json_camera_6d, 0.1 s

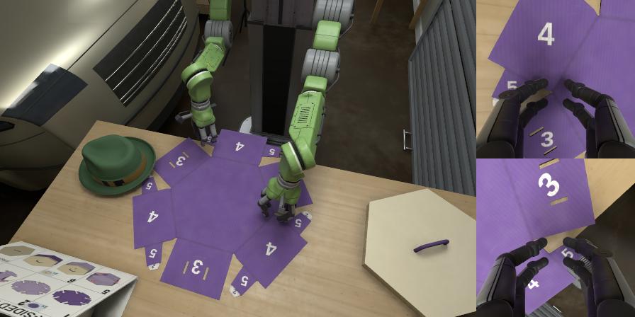R -120 -75 1043, 1 66 75, -47 -66 59, 24, tips 19 -20 146, 18 20 147, -18 20 147, -18 -20 147. L 112 161 875, -13 66 74, -96 -28 8, 24, tips 18 20 147, 18 -20 147, -18 -20 147, -18 20 147. Base. Camera 868, -6 -55 -83
{"right": {"position": [-0.120, -0.075, 1.043], "rotation": [-0.881, 0.359, -0.309, -0.473, -0.658, 0.586], "gripper": 0.024, "thumb": [0.019, -0.020, 0.146], "index": [0.018, 0.020, 0.147], "middle": [-0.018, 0.020, 0.147], "ring": [-0.018, -0.020, 0.147]}, "left": {"position": [0.112, 0.161, 0.875], "rotation": [-0.259, 0.693, -0.673, -0.956, -0.282, 0.079], "gripper": 0.024, "thumb": [0.018, 0.020, 0.147], "index": [0.018, -0.020, 0.147], "middle": [-0.018, -0.020, 0.147], "ring": [-0.018, 0.020, 0.147]}, "base": [0.000, 0.000, 0.000]}

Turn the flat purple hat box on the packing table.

{"right": {"position": [-0.123, -0.067, 1.038], "rotation": [-0.943, 0.231, -0.239, -0.331, -0.704, 0.628], "gripper": 0.024, "thumb": [0.019, -0.020, 0.146], "index": [0.018, 0.020, 0.147], "middle": [-0.018, 0.020, 0.147], "ring": [-0.018, -0.021, 0.148]}, "left": {"position": [0.118, 0.169, 0.870], "rotation": [-0.257, 0.685, -0.682, -0.956, -0.283, 0.076], "gripper": 0.023, "thumb": [0.018, 0.020, 0.147], "index": [0.018, -0.020, 0.147], "middle": [-0.018, -0.020, 0.147], "ring": [-0.018, 0.021, 0.147]}, "base": [0.000, 0.000, 0.000]}
